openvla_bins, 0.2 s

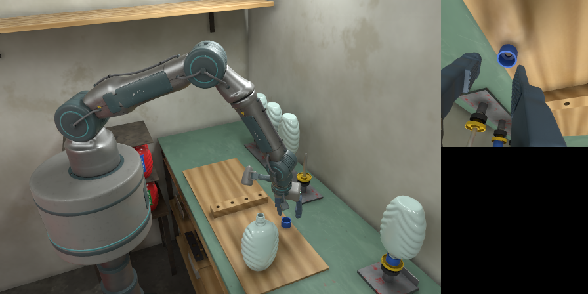R 220 226 1189, 14 70 71, -95 -12 30, 48. Base. Camera 867, -5 -87 -49

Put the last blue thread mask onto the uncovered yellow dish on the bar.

127 130 129 128 128 128 136 128 128 128
